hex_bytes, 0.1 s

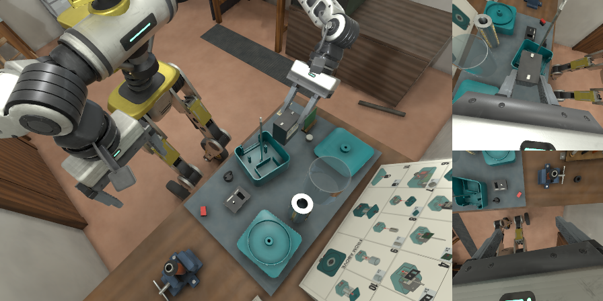R -216 382 169, 0 100 0, -58 0 -82, 110. L 104 528 383, -47 74 -48, -72 -1 70, 43. Base. Camera 707, -12 87 47, 99 14 0

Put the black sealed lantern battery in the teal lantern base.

8008008008008008000008A879F8A977B7FC897B42800800800
